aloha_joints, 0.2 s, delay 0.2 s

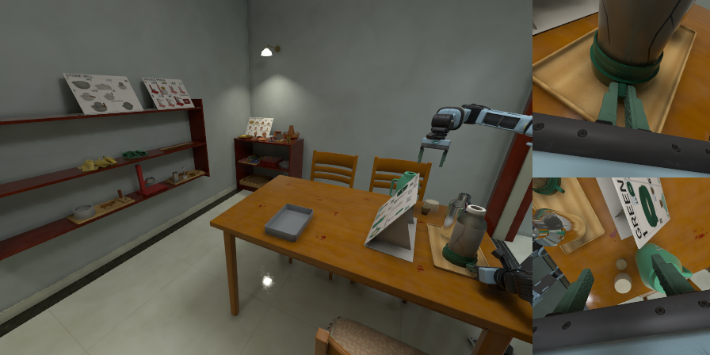R joints 116 53 -105 98 -80 77 -9, 496 -280 1074, 9 12 -99, 80 -60 0, 81. L joints 38 21 -30 57 -83 70 -97, 479 131 774, 4 -88 -47, -100 -5 0, 11. Torso joints 503. Base. Camera 1183 913 1413, 13 -93 -36, -99 -13 -1
[0.663, 0.370, -0.526, 0.994, -1.447, 1.227, -1.700, 0.10, 2.032, 0.917, -1.836, 1.719, -1.397, 1.346, -0.158, 0.74, 0.503, 0.000, 0.000, 0.000]

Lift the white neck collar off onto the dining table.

[0.663, 0.371, -0.526, 0.998, -1.447, 1.227, -1.699, 0.00, 2.008, 0.782, -1.782, 1.822, -1.434, 1.253, 0.083, 0.74, 0.503, 0.000, 0.000, 0.000]
